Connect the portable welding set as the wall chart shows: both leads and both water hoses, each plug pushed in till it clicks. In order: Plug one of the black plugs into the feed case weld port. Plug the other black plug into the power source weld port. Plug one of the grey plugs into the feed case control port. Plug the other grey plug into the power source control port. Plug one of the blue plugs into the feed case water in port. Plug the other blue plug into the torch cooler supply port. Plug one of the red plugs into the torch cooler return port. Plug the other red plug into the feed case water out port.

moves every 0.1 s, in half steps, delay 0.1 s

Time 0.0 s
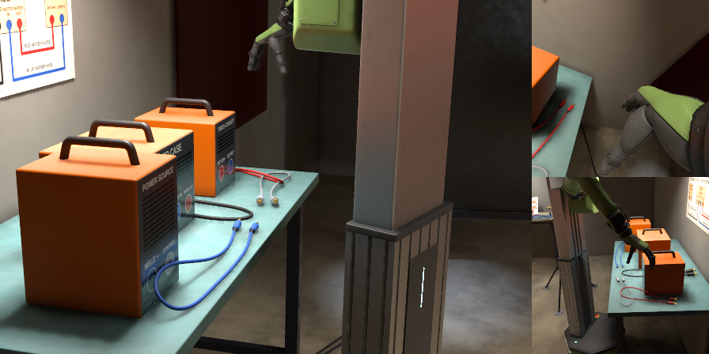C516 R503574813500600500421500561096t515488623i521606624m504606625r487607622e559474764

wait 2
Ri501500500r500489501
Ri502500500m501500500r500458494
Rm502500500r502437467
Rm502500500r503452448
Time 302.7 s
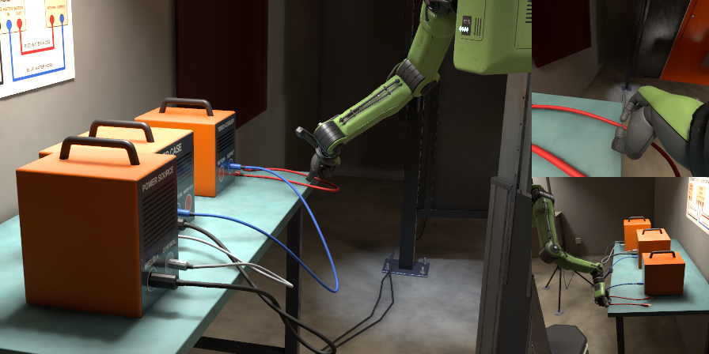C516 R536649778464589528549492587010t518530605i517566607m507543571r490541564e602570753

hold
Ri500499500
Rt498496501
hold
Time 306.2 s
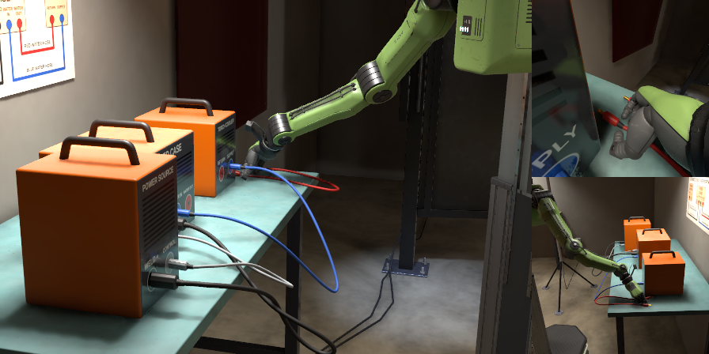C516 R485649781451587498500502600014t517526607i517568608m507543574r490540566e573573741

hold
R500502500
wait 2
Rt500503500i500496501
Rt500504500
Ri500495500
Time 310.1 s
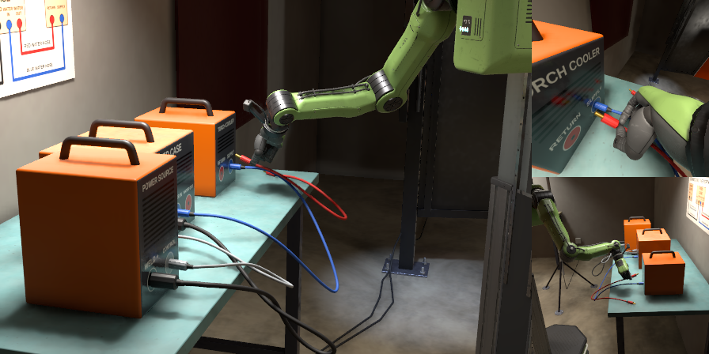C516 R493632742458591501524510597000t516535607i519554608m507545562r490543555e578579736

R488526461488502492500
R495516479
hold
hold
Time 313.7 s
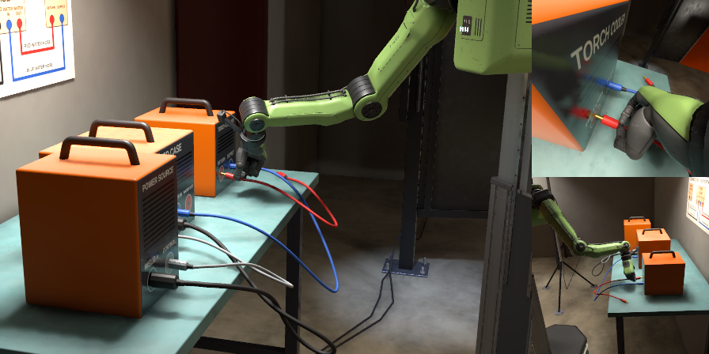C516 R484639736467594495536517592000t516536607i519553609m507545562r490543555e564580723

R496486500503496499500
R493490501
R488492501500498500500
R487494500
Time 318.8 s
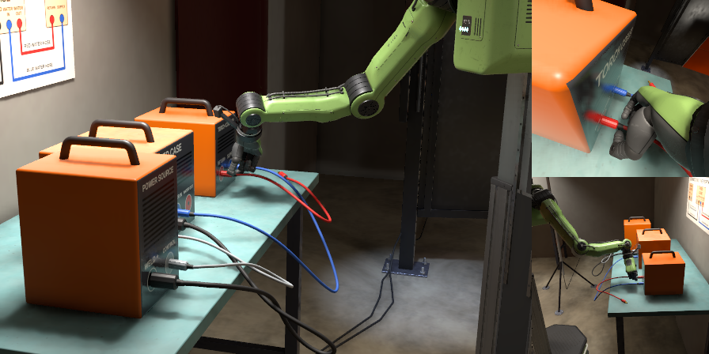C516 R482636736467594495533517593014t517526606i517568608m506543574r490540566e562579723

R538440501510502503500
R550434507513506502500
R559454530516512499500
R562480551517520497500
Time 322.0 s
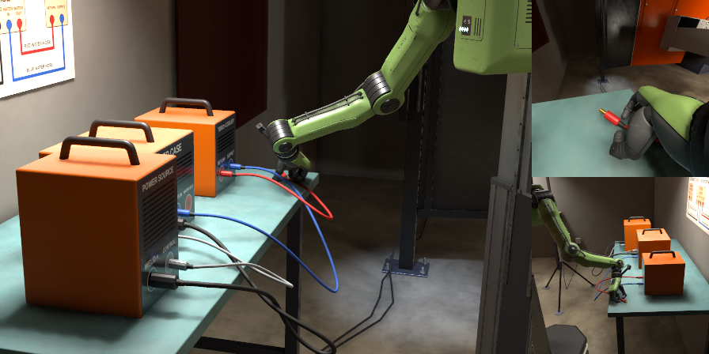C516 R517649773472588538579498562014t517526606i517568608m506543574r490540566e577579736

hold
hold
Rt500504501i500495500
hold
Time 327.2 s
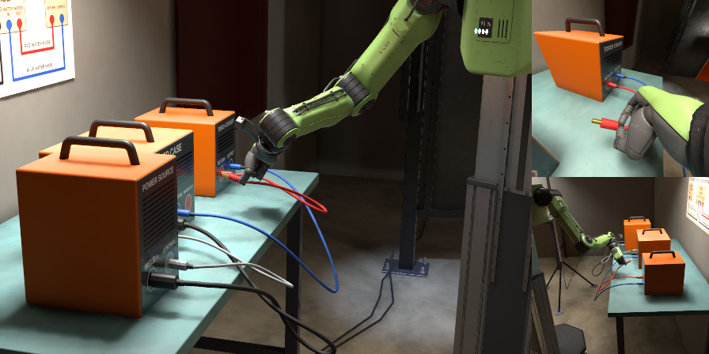C516 R486629692453588507516500599000t516535607i519553608m507545563r490544555e554576715

R501500502 B500500539
B500500525
B500500511
R501500502
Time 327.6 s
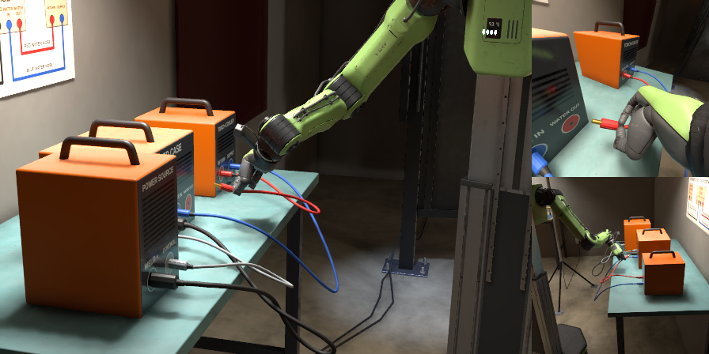C516 R483629673453588502504500600000t516535607i519553608m507545563r490544555e548576704

hold
Rt503509496i502492496
Rt503510495i502491495
Rt503512494i501490494
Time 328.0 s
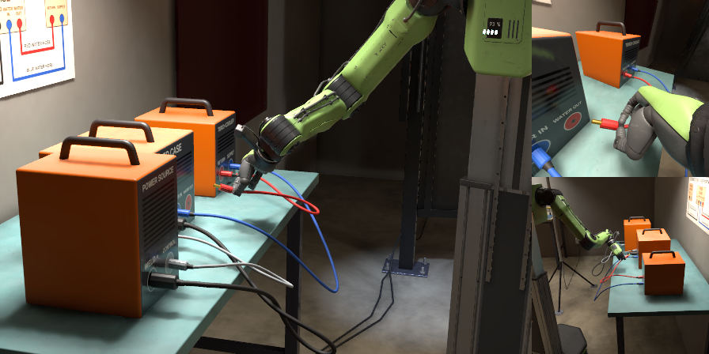C516 R483629673452588502503500600000t516535607i520553608m507545563r490544555e548576704

Rt502508496i498493496
Ri498494496
hold
hold
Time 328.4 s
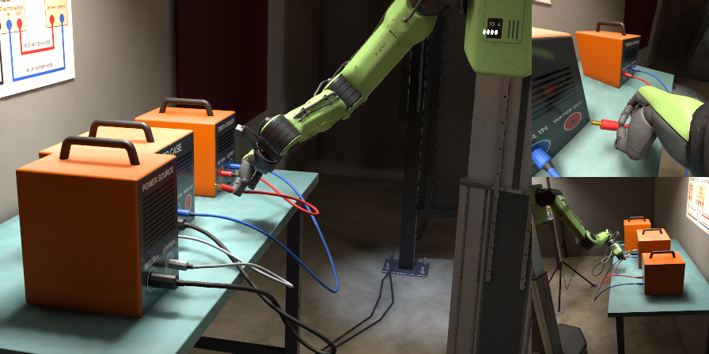C516 R483629673452588502503500600000t514535607i519553609m507545563r490544555e548576704

hold
hold
hold
hold
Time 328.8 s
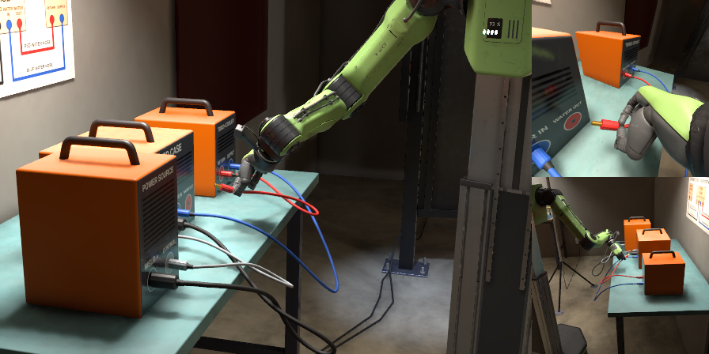C516 R483629673452588502503500600000t514535607i519553609m507545563r490544555e548576704

R494504501498506501500
R488510500498512501500
R484516500497516502500
R479518500495520503500
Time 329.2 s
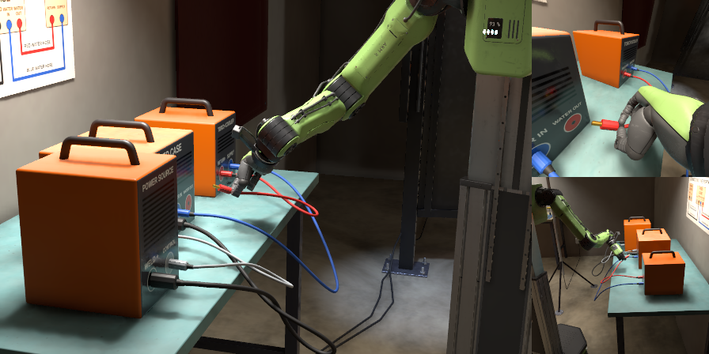C516 R482630673452588503507501600000t514535607i519553609m507545563r490544555e547577702

R479520500495522503500
R483518498495522503500
R485518497497520502500
R486520496497520502500
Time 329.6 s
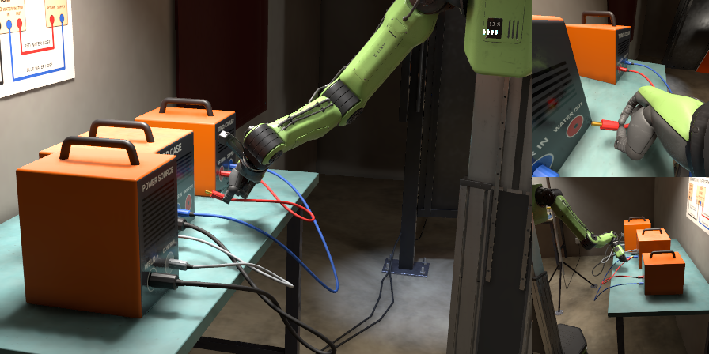C516 R477634673451587508524504597000t514535607i519553609m507545563r490544555e545579694

R488520495497522502500
R489520493497522502500
R492516493497518502500t504509496i501492495
R497512495498512501500t504508496i501493496
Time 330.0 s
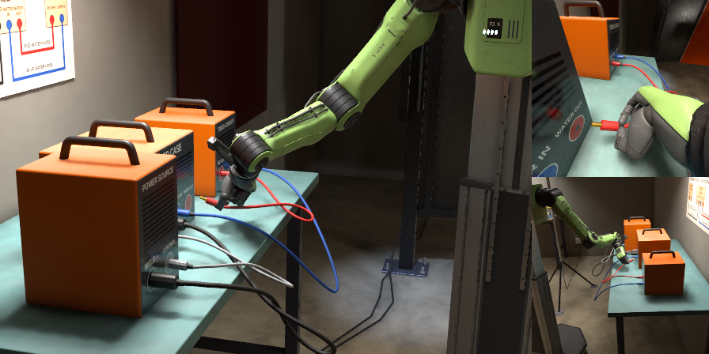C516 R475639673452587513538507592000t514535607i519553609m507545563r490544555e543580686

R500506496t504509496i502492495
R501502497500502500500t504510495i502491494
Rt504512494i502490493
Rt505513493i501489493
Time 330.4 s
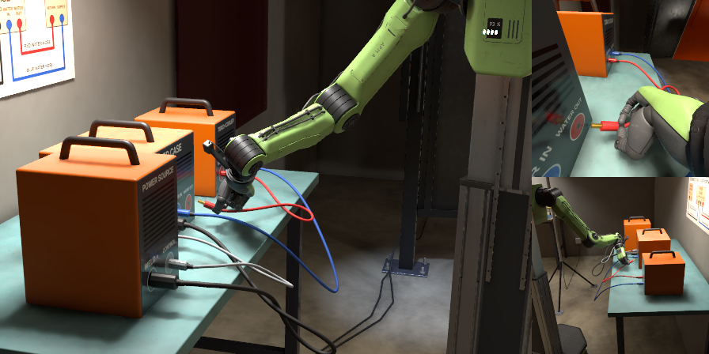C516 R474640672452587514542508591000t514535607i520553608m507545563r490544555e542580685

R499500498500500500500t505514493i502488492
Ri503487492
Rt505514492
R495500503501500495500
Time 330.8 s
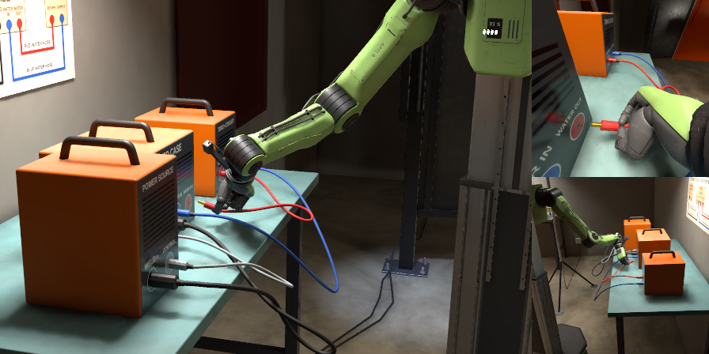C516 R474640672452587514542508591000t514535607i519553608m507545563r490544555e542580685

R490502506503500489500
R487504505504500486500
R488504503504500486500
R488502503501500490500
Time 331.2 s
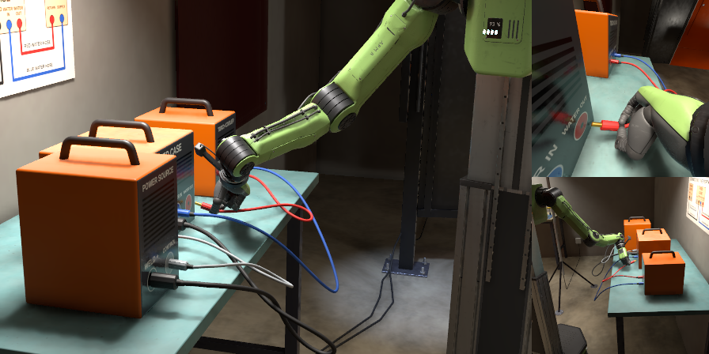C516 R472641673459590516542503591000t514535607i519553608m507545563r490544555e540579682

R486500504
hold
hold
hold
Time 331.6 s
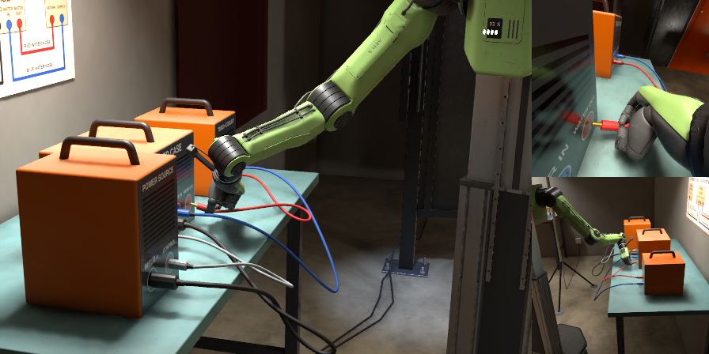C516 R470641674462591517542501591000t514535607i519553608m507545563r490544555e538578679

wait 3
R500500500
hold
hold
R498500497
R496498493498500501500
R494498494
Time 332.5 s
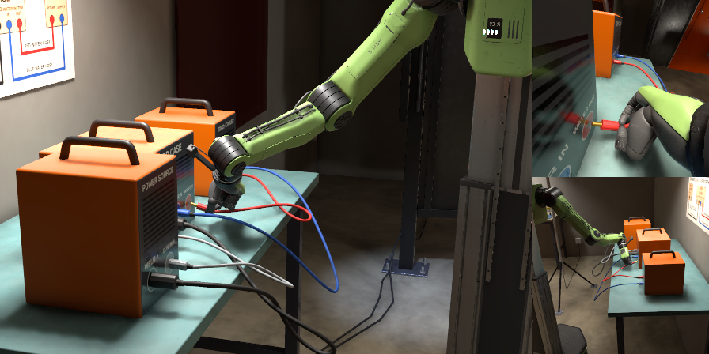C516 R470641674462591516542501591000t514535607i519553608m507545563r490544555e538578679

R492498498
R491498501
R493498500
R495498499500500500500
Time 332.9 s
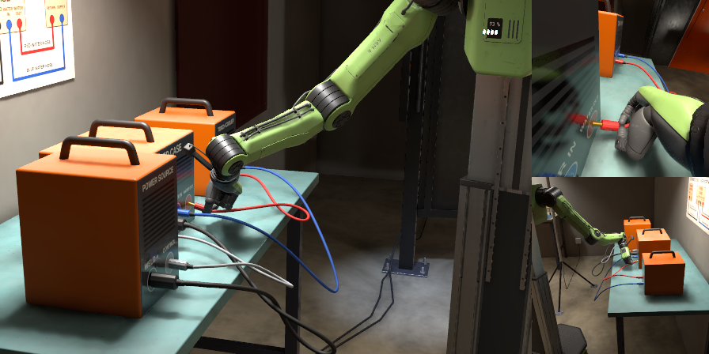C516 R469641673461591516542502591000t514535607i519553608m507545563r490544555e537577678

hold
hold
hold
hold
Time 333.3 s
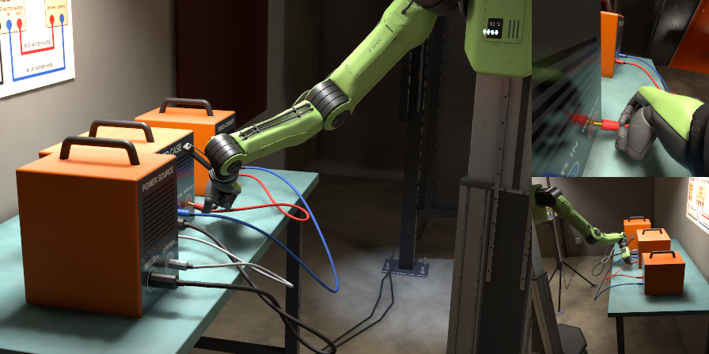C516 R468641673462591515541502591000t514536607i519553608m507545563r490544555e536577678

hold
hold
hold
hold
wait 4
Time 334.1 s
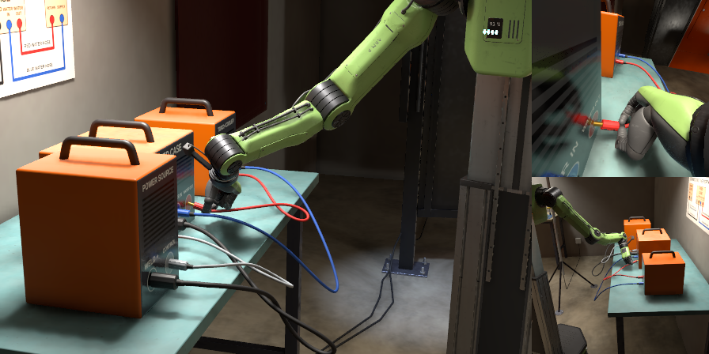C516 R468641673462591515541502591000t514536606i519553608m507545563r490544555e536577678

hold
hold
hold
hold
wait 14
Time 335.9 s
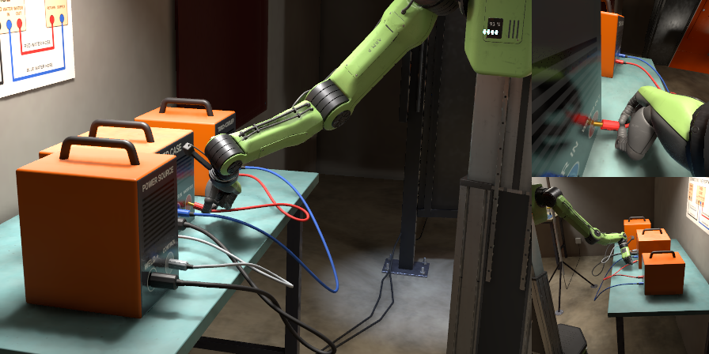C516 R468641673462591515541502591000t514536606i519553609m507545563r490544555e536577678

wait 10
R497498499
R498496497499500503500
R497492495
R498490492499500503500
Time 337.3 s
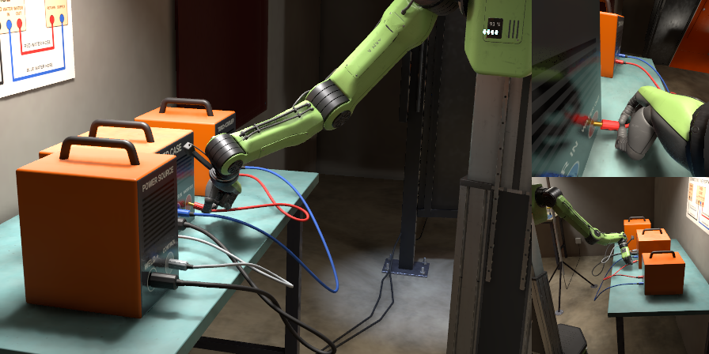C516 R468640673461591515541503591000t514536606i519553608m507545563r490544555e537577678

R498490492499498503500
R495490491
R495490491499498503500
R495488491499496503500
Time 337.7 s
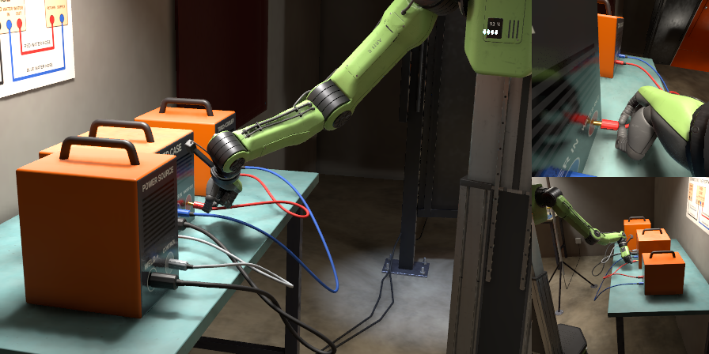C516 R468639671459590514540504591000t514536607i519553608m507545563r490544555e537577679

R493488492499496503500
R493488492499496503500
R493488492
R494490494499498503500
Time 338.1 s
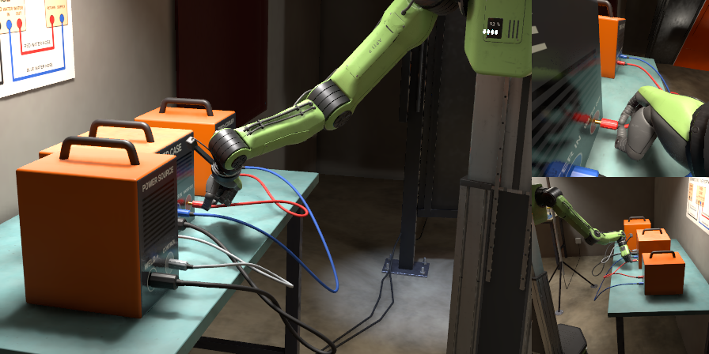C516 R468637670458590513538505592000t514536607i519554609m507545563r490543555e537577680

hold
hold
hold
R492496498499498503500
R489494497498496504500
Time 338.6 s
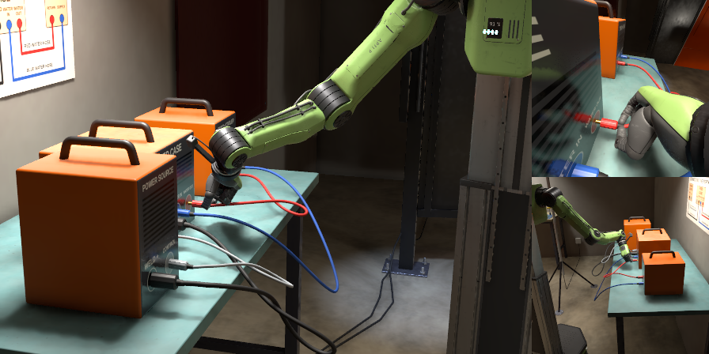C516 R468636670458590513538505592000t515536607i519554609m507545563r490543555e537577680

R487492498
R488494500499496503500
hold
hold
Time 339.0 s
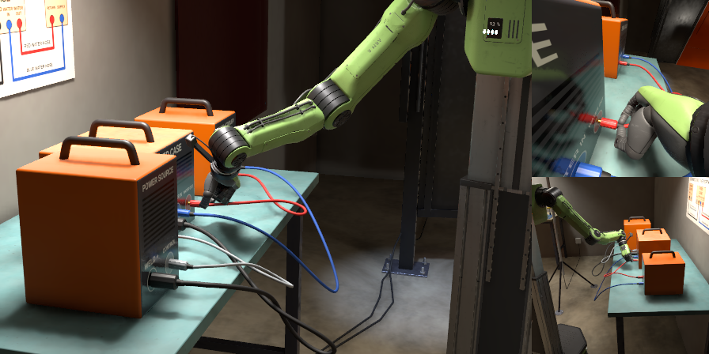C516 R467636670457589511536506593000t515536607i519554610m507545563r490543555e537577680

R490496499499498503500
hold
hold
R487494501499498503500
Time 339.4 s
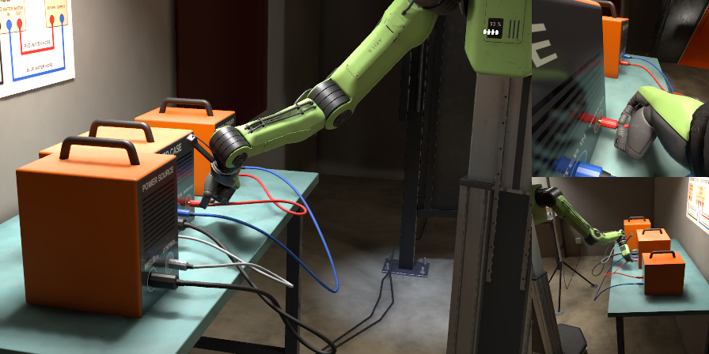C516 R467636670456589511536506593000t515536607i518555610m507545563r490543555e537577681

R482494501
R478494501
R475492501499498503500
R476494502
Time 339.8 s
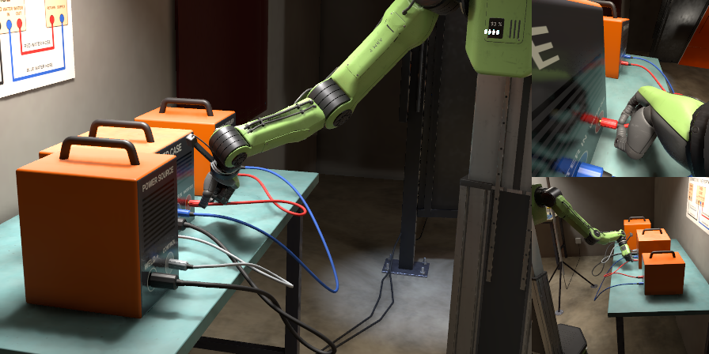C516 R466636670456589510535507593000t515537607i518555610m507545563r490543555e537577680

hold
Ri504484490
hold
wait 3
R488498500
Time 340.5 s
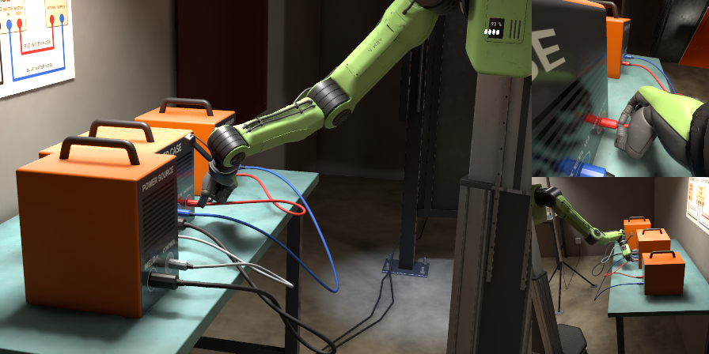C516 R465636670456589510535507593000t515537606i518555610m507545563r490543555e536577680

R496500500
R502502499
R505500497
hold
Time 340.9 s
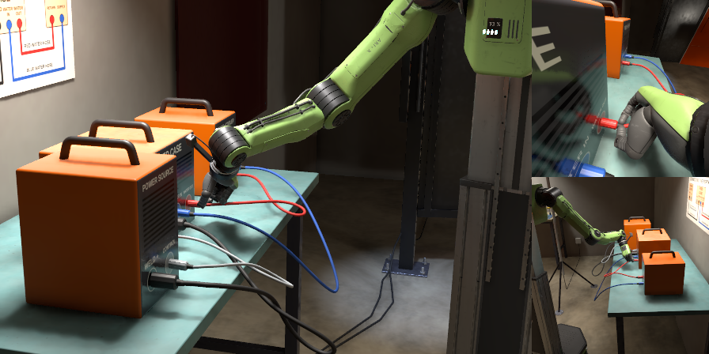C516 R465636670455589510535507594000t516537607i518555610m507545563r490543555e537577681

R505498497
hold
hold
R502498496
R499498498
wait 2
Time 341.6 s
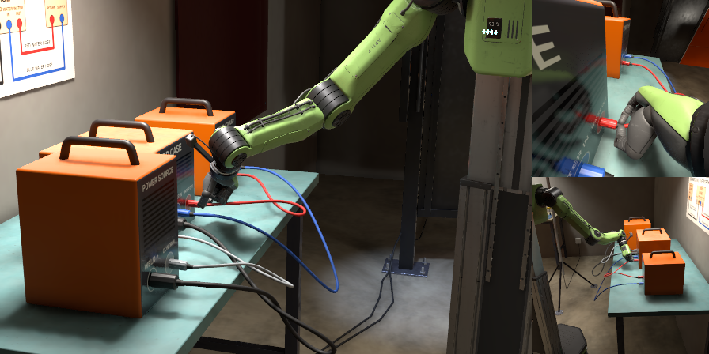C516 R466636670455589510535507594000t516537607i518555610m507545563r490543555e537577681

hold
Rt503508495i502491493m500500503r500499503
Rt502498499i500504496m500499506r500499505
Rt501491499i499512498m500499509r500497508
Rt501488501i499513499m500500504r500497508
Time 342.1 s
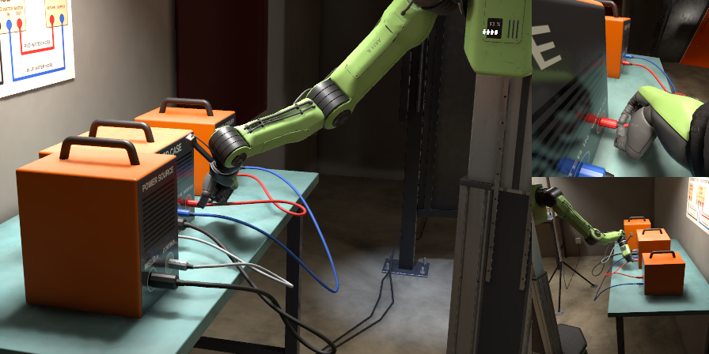C516 R465636670455589510535507594000t516537606i518557609m507544566r490542557e537577681

Rm500500502r500499508
Ri499503500m500500504r499501507
Rt500499500
Ri500499500r500502504
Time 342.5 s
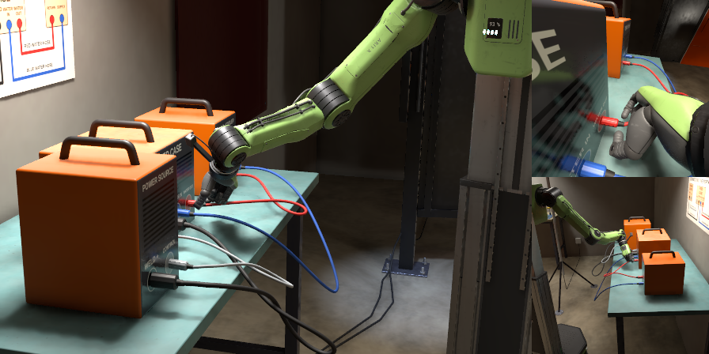C516 R465636670455589510534507594016t517526607i517569608m507543572r490539566e537577681

Rr500502502
R504500502
R510490501501498502500r500501500
R519476501502496503500r500501500
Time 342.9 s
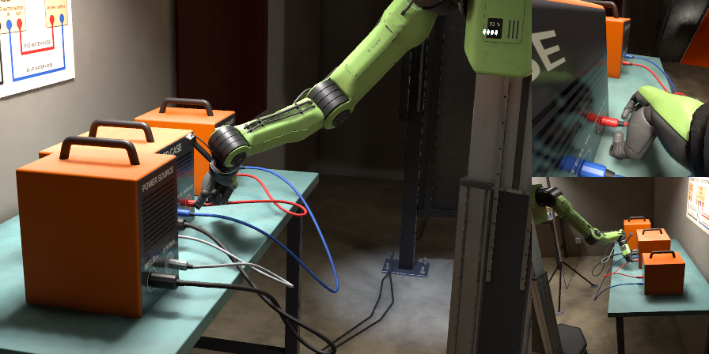C516 R465635670455589510534507594015t517525606i517568608m507544574r490540568e537577682

R526464501504496507500r500501499
R530458499503494510500r500500498
R531456498503492512500r500499498
R531458501502490511500
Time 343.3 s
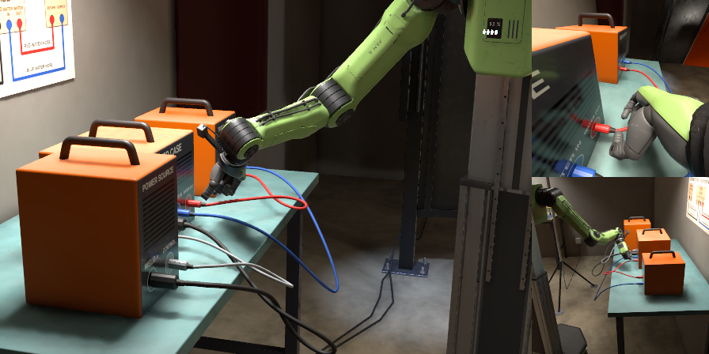C516 R470629670450586510531507595015t517525606i517568608m507544574r490541567e540577688

R526466501502492508500
R521476500501494506500
R511488498500496504500
R503496498
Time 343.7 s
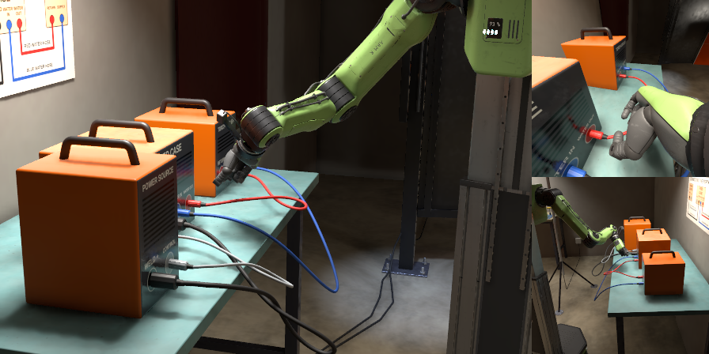C516 R475621670444582508525507597015t517525606i517568608m507544574r490540566e542576696

hold
hold
R506484503500492504500
R514466504503482510500
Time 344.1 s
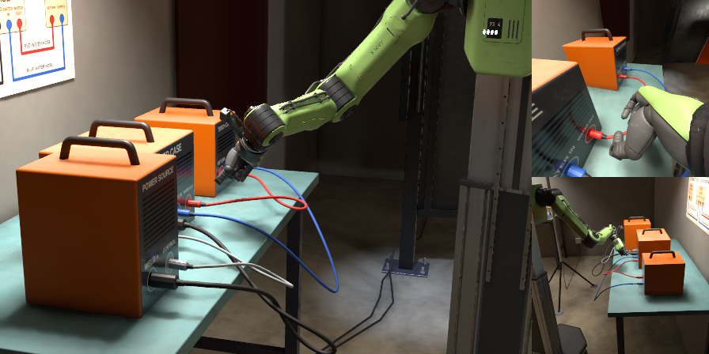C516 R476621669443582508524508597015t517525606i517568608m507544574r490540566e542576696

R525452504503474512500
R534444499503468512500
R543444491502466511500
R550448487502464508500
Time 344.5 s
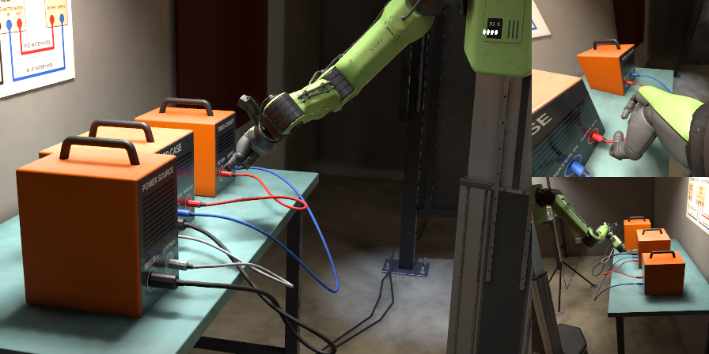C516 R480612669436577498506507600015t517525606i517568608m507544574r490540566e543570708

R557452483502464503500
R561456481501464502500
R554466482500470500500
R543476487499480498500
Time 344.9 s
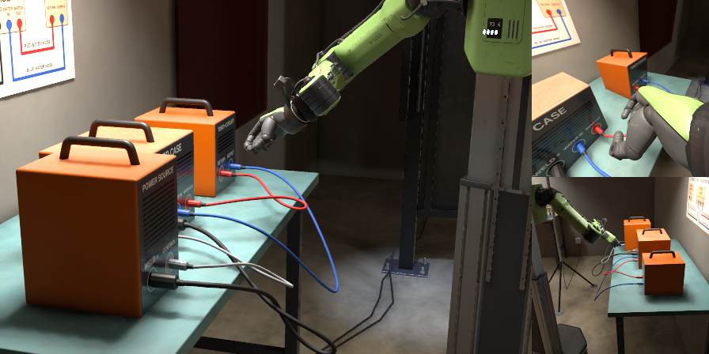C516 R492601665436574482479506598015t517525606i517568608m507544574r490540566e543561719

R523488491499490498500
hold
hold
hold
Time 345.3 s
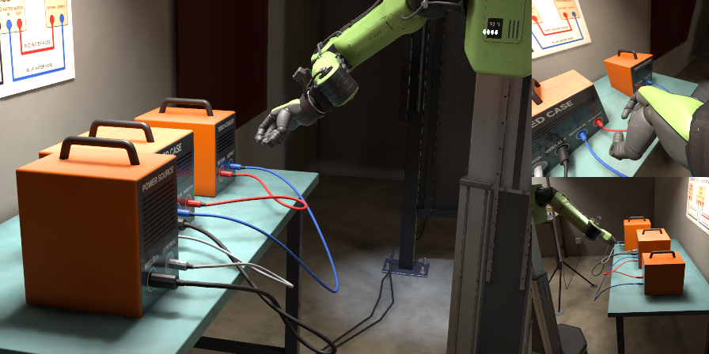C516 R498598663438575475470507595015t517525606i517568608m507544574r490540566e543557722

hold
hold
hold
hold
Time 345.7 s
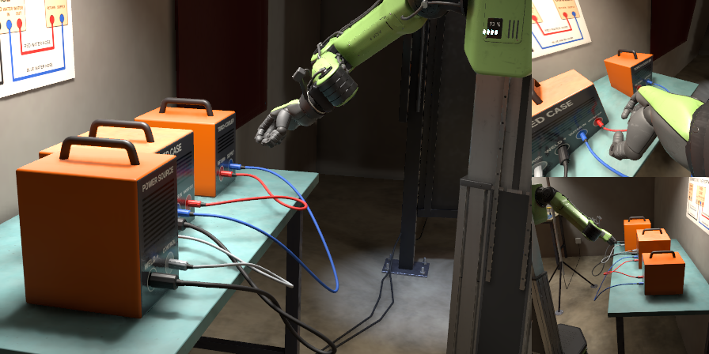C516 R497598663438575475470507595015t517525606i517568608m507544574r490540566e543557722

hold
hold
hold
hold
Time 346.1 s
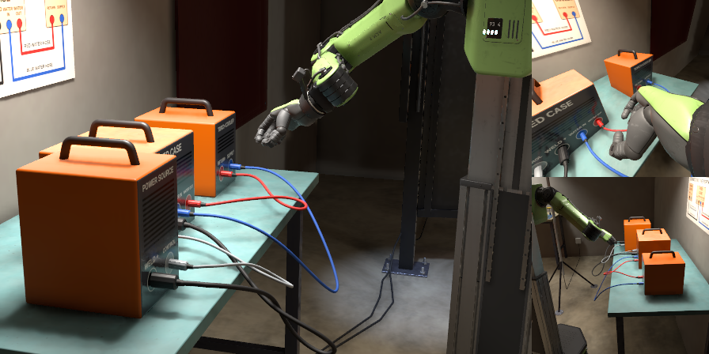C516 R497598663438575475470507595015t517525606i517568608m507544574r490540566e543557722

done
